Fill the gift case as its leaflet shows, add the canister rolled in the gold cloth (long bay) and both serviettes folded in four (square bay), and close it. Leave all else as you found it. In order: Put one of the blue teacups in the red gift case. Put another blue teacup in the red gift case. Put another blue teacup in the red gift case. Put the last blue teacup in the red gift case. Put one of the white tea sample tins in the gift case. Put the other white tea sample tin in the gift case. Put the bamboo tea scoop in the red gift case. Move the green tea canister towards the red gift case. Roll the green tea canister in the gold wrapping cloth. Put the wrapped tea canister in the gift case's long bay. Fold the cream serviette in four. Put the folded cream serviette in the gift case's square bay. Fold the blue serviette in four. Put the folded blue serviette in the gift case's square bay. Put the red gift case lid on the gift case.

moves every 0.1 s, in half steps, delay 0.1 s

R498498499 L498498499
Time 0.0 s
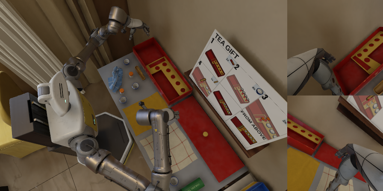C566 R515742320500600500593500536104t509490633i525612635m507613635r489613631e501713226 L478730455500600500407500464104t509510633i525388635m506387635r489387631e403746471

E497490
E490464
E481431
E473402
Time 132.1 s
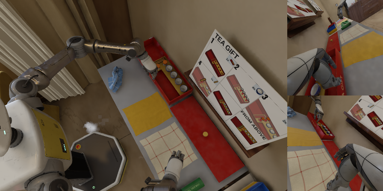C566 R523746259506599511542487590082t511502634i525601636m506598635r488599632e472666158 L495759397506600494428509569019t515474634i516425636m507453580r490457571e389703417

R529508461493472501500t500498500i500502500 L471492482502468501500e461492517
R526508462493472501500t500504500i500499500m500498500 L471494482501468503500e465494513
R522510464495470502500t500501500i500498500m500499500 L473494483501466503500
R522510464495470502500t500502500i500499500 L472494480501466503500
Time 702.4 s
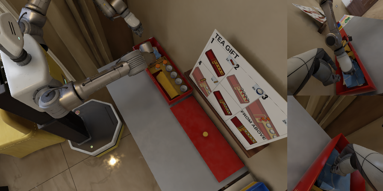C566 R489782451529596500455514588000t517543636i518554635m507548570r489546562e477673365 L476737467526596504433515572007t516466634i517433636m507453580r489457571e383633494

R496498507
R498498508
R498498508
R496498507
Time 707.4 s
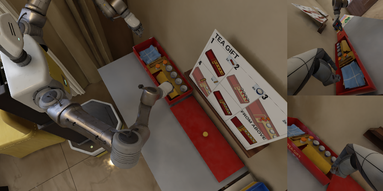C566 R518747362511599510575486565000t517542635i519554635m507547577r489544568e475653268 L476737466526596504433515572007t516466634i517433636m507453580r489457571e383633493

Rr500500502
Rm500500502
Rt501504499
R496498503
Rt501503499
hold
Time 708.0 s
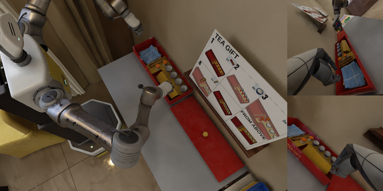C566 R518747362511599510575486565000t517541635i519554635m507547579r489544570e475653268 L476737466526596504433515572007t516466634i517433636m507453580r489457571e383633493

hold
Rt501504499
Rt500499500i500509502m499500503
Rt497483502i500527504m499502519
Rt494467502i502544503m498522544r500500501
Rt493453498i505546500m500549550
Rt494464496i506537495m501561533
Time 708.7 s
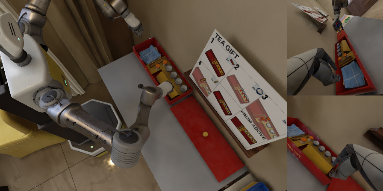C566 R518747362511599510575486565022t514525637i519576639m506550603r489544570e475653268 L476737466526596504433515572007t516466634i517433636m507453580r489457571e383633493

Rt497479496i505519496m502544511
Rm501521500
hold
R498496499t500503501i500498501m500499500
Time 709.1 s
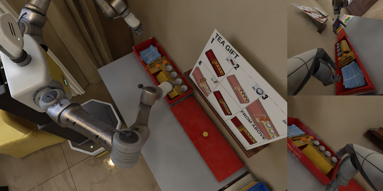C566 R518747362511599510575486565104t509490633i525613635m507611636r489544571e475653268 L476737466526596504433515572007t516466634i517433636m507453580r489457571e383633493

R507498483499502502500t501507501i500494501m500494500
R518498464499506502500t502510501i500490501m500491500
R533498441497510501500t502511500i500491500m500490500e486492481
R547500425497512501500t502510500m500489500e484492480
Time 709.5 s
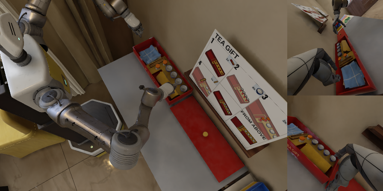C566 R521747357510599509577487563090t510498634i525603637m507605635r489544571e473652264 L476737467526596504433515572007t516466634i517433636m507453580r489457571e383633493

R555502423498514503500t502510500i500495499m500489500
R557504424498514503500t502510500i500493499m500489500
R556506428498514503500t501504500i500491500m500495500
R555508430496514503500t501503500i500490500m500495500
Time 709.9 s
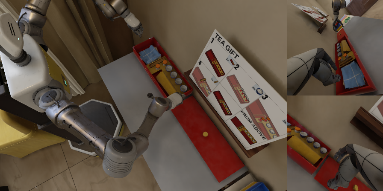C566 R531748342509599507582489556069t512509634i525596636m507592635r489544571e470651260 L476737466526596504433515572007t516466634i517433636m507453580r489457571e383633494

R556508433497514501500t501503500i500495500
R559508437497516501500i500496500m500497500
R558510441496516503500t500506500i500498500m500497500
R556510445496514503500t500499500i500499500m500499500
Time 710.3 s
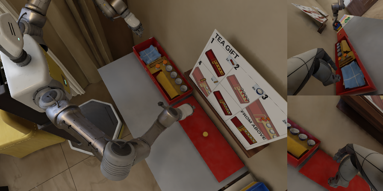C566 R544750327507600504588492547058t512513634i525588636m507588635r489544571e469652259 L476737466526596504433515572007t516466634i517433636m507453580r489457571e383633494

R556512445497514501500t500501500
R557514447497514501500t500499500
R558522450496510503500
R562526455498506503500
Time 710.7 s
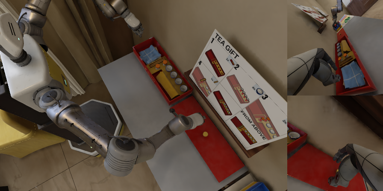C566 R557754315504600502592495538056t513515634i525587636m507586635r489544571e472653263 L476737466526596504433515572007t516466634i517433636m507453580r489457571e383633494

R565536461498506503500
R565544466496506503500
R555540476496504503500
R539528483
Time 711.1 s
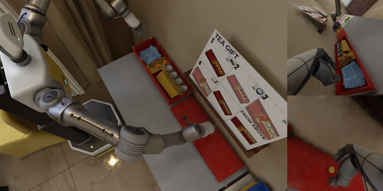C566 R571762305501600501594499534056t513515634i525587636m507586635r489544571e480658275 L476737466526596504433515572007t516466634i517433636m507453580r489457571e383633494

R520512493
hold
hold
R496498500
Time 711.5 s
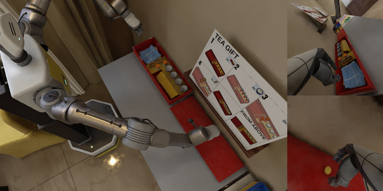C566 R577766303500600500594500533056t513515634i525587636m507586635r489544571e484663282 L476737466526596504433515572007t516466634i517433636m507453580r489457571e383633494

Rt500501500i500499500m500498500
R496504503t501505500i500495500m500495500
R498510503t500508499i500497499m500497499
R498518503t500501500i500499500m500499500
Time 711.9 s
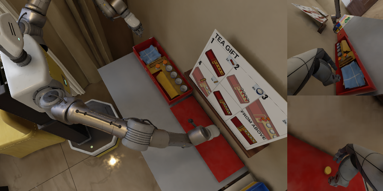C566 R577767303500600500594500533053t513516634i525585636m507584635r489544571e484664281 L476737466526596504433515572007t516466634i517433636m507453580r489457571e383633494

R498526503t500501500i500499500m500499500
R498528503t500508499i500495500m500495499r500500499
R498528503t500500501i500499500m500499500r500500501
R497528501t500499500i501500500
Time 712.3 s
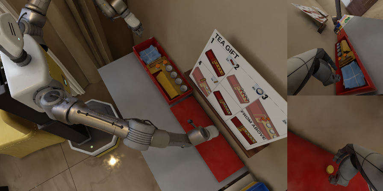C566 R578773304500600500594500533041t514523633i525580635m507580634r489544571e485670282 L476737466526596504433515572007t516466634i517433636m507453580r489457571e383633494

R497526501r500500501
R496522500t500499500
R496514500
R496506500
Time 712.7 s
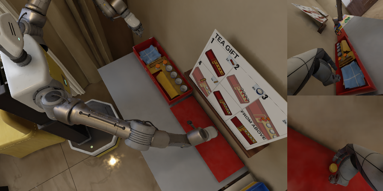C566 R578778304500600500594500533045t514520634i526582635m507582635r489544572e485675283 L476737466526596504433515572007t516466634i517433636m507453580r489457571e383633494

hold
hold
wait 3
R495498502
hold
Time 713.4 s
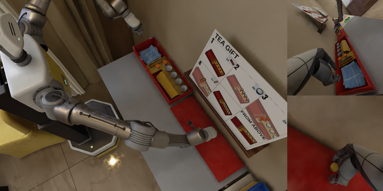C566 R578780304500600500594500533046t514520634i526582635m507582635r489544572e485676283 L476737466526596504433515572007t516466634i517433636m507453580r489457571e383633494

hold
R496496500
hold
Rt501503500i500497500m500497500
Rt501505500i500495500m500495500
Rt501505500
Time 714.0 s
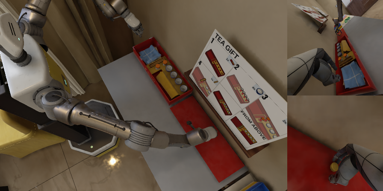C566 R578780304500600500594500533041t514522634i526579635m507579635r489544572e485676282 L476737466526596504433515572007t516466634i517433636m507453580r489457571e383633494

R496496503t501504500i500495500m500495500
Rt501504500i500495500m500495500
R496496500t501504500i500495500m500495500
Rt501504500i500495500m500495500
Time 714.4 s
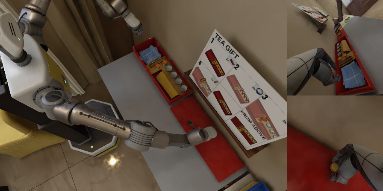C566 R578779304500600500594500533031t515527634i526573635m507574635r489544572e485676283 L476737466526596504433515572007t516466634i517433636m507453580r489457571e383633494

Rt501504500i500495500m500501500
Rt501504500i499500500m500501500
Rt501504500
Rt500503499i499496499m500497499r500500499
Rt501511497i499490498m500492498r500500497
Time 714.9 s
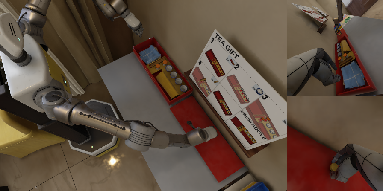C566 R578779304500600500594500533025t515532634i526572636m507574636r489544572e485676282 L476737466526596504433515572007t516466634i517433636m507453580r489457571e383633494

Rt501514495i499488497m500491497
Rt501518495i498488497m500491497r500500497
Rt501521493i498488496m500490496r500500497
Rt502523492i498487496r500500497
Rt501522492m499490496r500500497
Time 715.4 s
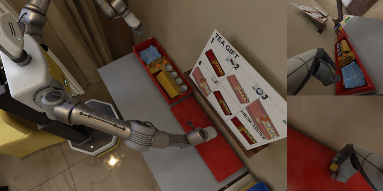C566 R578779304500600500594500533022t516533634i526569635m507571635r489544568e485676282 L476737466526596504433515572007t516466634i517433636m507453580r489457571e383633494

Rt501522492r500501497
Rt501522492r500501497
R496494500t501522492r500501497
R496492500t501522492r500501497
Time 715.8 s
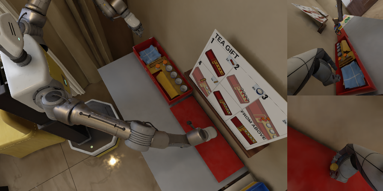C566 R578779304500600500594500533021t516533634i526569635m506571635r489545564e485676282 L476737466526596504433515572007t516466634i517433636m507453580r489457571e383633494

R496486500t501523492i497486496m500489496
R493480501499502502500t502527490i497485495m500488495r500501499
R491476500t502530488i497483494m500486494r500501499
R493476501500500500500t502531487i497482493
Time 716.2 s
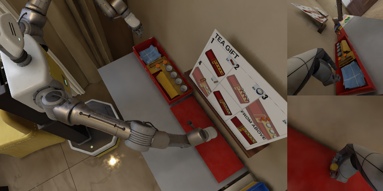C566 R578778303500600500594501533021t516533634i526569636m506571635r489546561e485674282 L476737466526596504433515572007t516466634i517433636m507453580r489457571e383633494

R494476499t502531487m500486494
R493476501t502531487
R492476498t502531487
R492478498t502531487
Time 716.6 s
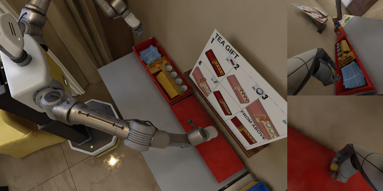C566 R577774303499600500594501533020t516533634i526569635m506571635r489546560e484670282 L476737466526596504433515572007t516466634i517433636m507453580r489457571e383633494

R491480500t502531487
R491484500t502531487
R493486501t502531487
Rt502531487
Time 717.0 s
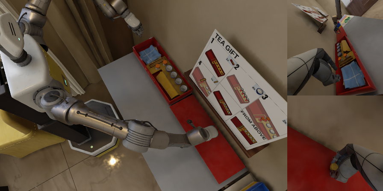C566 R576771303500600500595501533020t516533634i526569635m506571635r489546560e484667281 L476737466526596504433515572007t516466634i517433636m507453580r489457571e383633494

R496494500t502531487
Rt501531487
Rt501531487
Rt501531487
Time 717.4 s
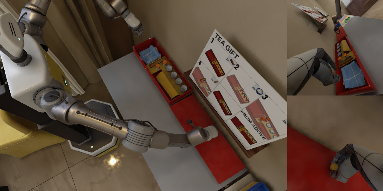C566 R576770303499600500594501533020t516533634i526569635m506571635r489546560e484666281 L476737466526596504433515572007t516466634i517433636m507453580r489457571e383633494

Rt501531487
Rt501531487
Rt501531487
R491488500t501531487
R486474497t501531487
R477456492t501531487
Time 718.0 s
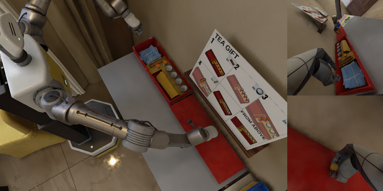C566 R576770303499600500594501533020t516533634i526569635m506571635r489546560e483665280 L476737466526596504433515572007t516466634i517433636m507453580r489457571e383633494

R469444490501498498500t501531487
R463444488t501531487
R461456492t501531487
R457468503t500531487
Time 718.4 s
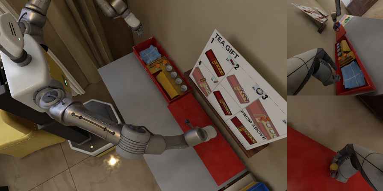C566 R571760300501600500594499533020t516533634i526569635m506571635r489546560e479656273 L476737466526596504433515572007t516466634i517433636m507453580r489457571e383633494

R449480522t500531487
R444486538t500531487
R449488549t500531487
R456492553t500531487
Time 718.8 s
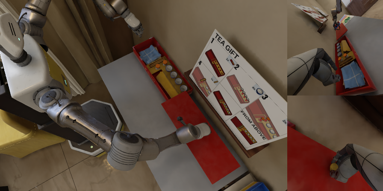C566 R561756304501600500594500533020t516533634i526569635m506571635r489546560e473651265 L476737466526596504433515572007t516466634i517433636m507453580r489457571e383633494

R462494555t500531487e500512496
R467496555t500531487e501520494
R465496554t500531487e506520501
R464494556502498501500t500531487
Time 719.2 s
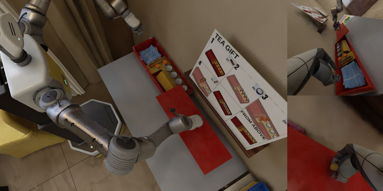C566 R553755316500600500594500533020t516533634i526569635m506571635r489546560e472653262 L476737466526596504433515572007t516466634i517433636m507453580r489457571e383633494

R464494556t500531487
R465494558t500531487
R465496558t500531487
R466496557t499531487
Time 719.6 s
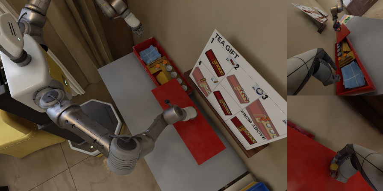C566 R547755328500600500594500534020t516533634i526569635m506571635r489546560e473655263 L476737466526596504433515572007t516466634i517433636m507453580r489457571e383633494

R466494557t499531487
R465494558t499531487m500486495
R465494558t499531487e520502534
R466496557t499531487e521502537
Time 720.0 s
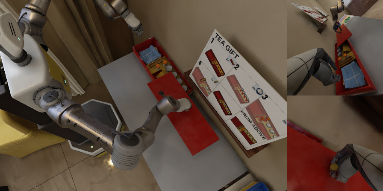C566 R539755342500600500594500534020t516533634i526569635m507571635r489546560e477656269 L476737466526596504433515572007t516466634i517433636m507453580r489457571e383633494

R465496558t499531487e521506537
R465496558t499531487m499486494e520504539
R466494557t499531487e520506541
R466494557t499531487e519504543
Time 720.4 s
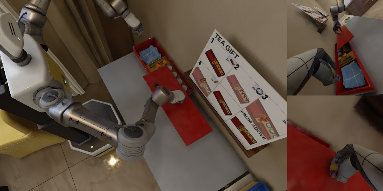C566 R533755353500600500594500534020t516533634i526569635m507571635r489546560e479657274 L476737466526596504432515572007t516466634i517433636m507453580r489457571e383633494

R466494557t499531487
R466496557t499531487
R468494558t499531487
R470496557t498531487
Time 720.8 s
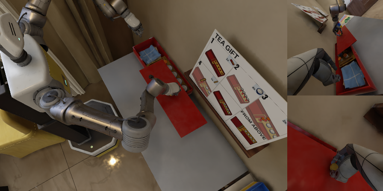C566 R526755365500600500594500534020t516533634i526569635m506570635r489546560e483658282 L476737466526596504433515572007t516466634i517433636m507453580r489457571e383633493

R471496559t498531487e518506554
R473496560t498531487e517504560
R473496560t498531487e515504559
R475496561t498531487e513506558
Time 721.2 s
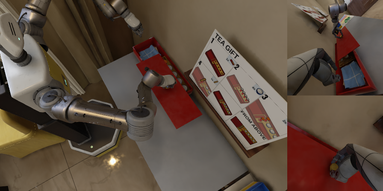C566 R520755379500600500594500534020t516533634i526569635m506570635r489546560e487659295 L476737467526596504433515572007t516466634i517433636m507453580r489457571e383633493

R476494562t498531487e512510564
R479496562t498531487e510508563
R479496562t498530487e508506564
R480496560t498530487e505506565
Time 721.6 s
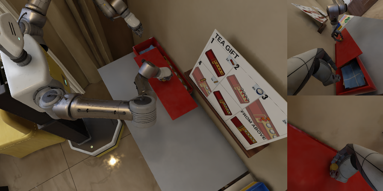C566 R517755391500600500594500534020t516533634i526569635m506570635r489546560e489660304 L476737467526596504433515572007t516466634i517433636m507453580r489457571e383633494

R482496561t497530487
R482496561t497530487
R485496560t497530487
R487496559t497530487
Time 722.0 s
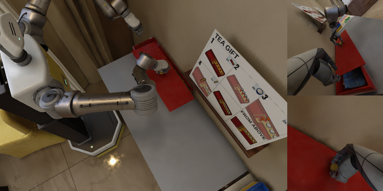C566 R513756405500600500594500534020t516533633i526569635m506570635r489546560e490662317 L476737467526596504433515572007t516466634i517433636m507453580r489457571e383633494

R490498559t497530487e495510566
R493502553t497530487e494512559
R496502544t497530487e494510547
R499500527t497530488
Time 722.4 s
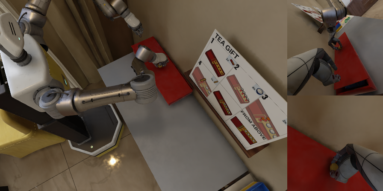C566 R511756418500600500594500534020t516533633i526569635m506570635r489546560e489663329 L476737467526596504433515572007t516466634i517433636m507453580r489457571e383633494

R499496511501500498500t497530488
Rt496530487
Rt496530487
Rt496530487
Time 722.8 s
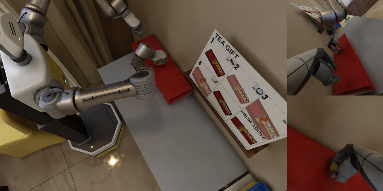C566 R511757422500600500594500534020t516533633i526569635m506570635r489546560e489664333 L476737467526596504433515572007t516466634i517433636m507453580r489457571e383633494

Rt496530488i498483494
R499496497t496530488
R502496497t496530488
Rt496530488
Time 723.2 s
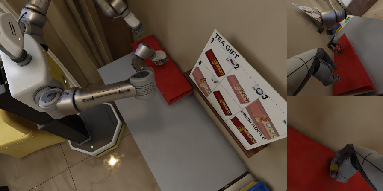C566 R511757421500600500594500534020t516533633i527568635m506570635r489546560e489664332 L476737467526596504433515572007t516466634i517433636m507453580r489457571e383633494

R499496497t496530488
Rt496530488
Rt496530488
Rt496530488
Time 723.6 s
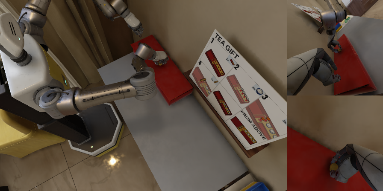C566 R512757421500600500594500534020t516534633i527568635m506570635r489546560e489664332 L476737467526596504433515572007t516466634i517433636m507453580r489457571e383633494

R498496499t496530488
R498498499t495530488
R500500500499500497500t495530488
R501500498t495530488
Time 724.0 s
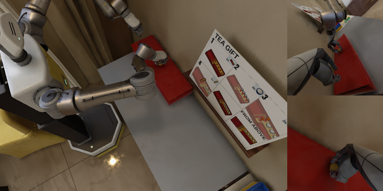C566 R512758421500600500594500534020t516534633i527568635m506570635r489546560e489665332 L476737467526596504433515572007t516466634i517433636m507453580r489457571e383633494

R501500498500502496500t495530488
R501500498t495530488
R500502500t495530488
R503502499499500497500t495530488
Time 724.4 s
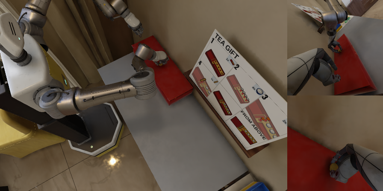C566 R513759422503600500594498533020t516534633i527568635m506570635r489546560e489666333 L476737467526596504433515572007t516466634i517433636m507453580r489457571e383633494

R503500499500500496500t495530488
Rt495530488
Rt495530488
Rt495530488
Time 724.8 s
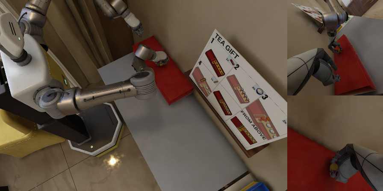C566 R513760422504600500594496533020t516534633i527568635m506570635r489546560e489667334 L476737467526596504433515572007t516466634i517433636m507453580r489457571e383633494

Rt495530488
Rt495530488
Rt495530488
Rt495529488i496483493
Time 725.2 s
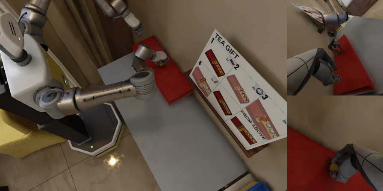C566 R513760422504600500594496533020t516534633i527568635m506570635r489546560e489667334 L476737467526596504433515572007t516466634i517433636m507453580r489457571e383633494

Rt495529488
R498496499500502500500t495530488
R498498499t495530488i496483494
R498500499t495530488
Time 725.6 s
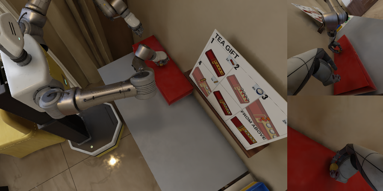C566 R513760422504600500595496532020t516533633i527568635m506570635r489546560e489667334 L476737467526596504433515572007t516466634i517433636m507453580r489457571e383633494

R498500499t495530488
R498500499t495530488
R497500498t495530488
R497500496t495530488
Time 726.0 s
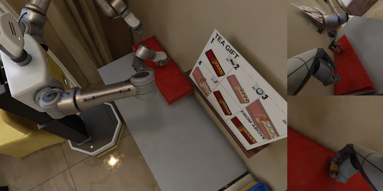C566 R513761422504600500595496532020t516533633i527568635m506570635r489546560e489668334 L476737467526596504433515572007t516466634i517433636m507453580r489457571e383633494

R497500496t495530487m501487494
R499502497t495530487
R498502499t494530488
R498500499t494530488
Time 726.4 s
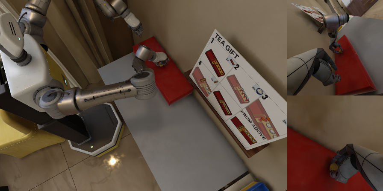C566 R513762422504600500595496532020t516533633i527568635m507570635r489546560e489669334 L476737467526596504433515572007t516466634i517433636m507453580r489457571e383633494

R498500499t494530488
Rt495530488
R497500496t495530488m499487495
R497502496t495530488
R498496499t495530488
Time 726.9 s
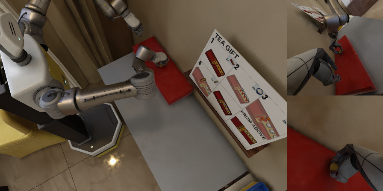C566 R513762422504600500595496532020t516533633i527568635m507570635r489546560e489669334 L476737467526596504433515572007t516466634i517433636m507453580r489457571e383633494

R499496497t495530488
Rt495530488
Rt495530488
Rt495530488
Rt495530488
Rt495530488
R497498496500502500500t495530488
Rt495530488
Rt495530488
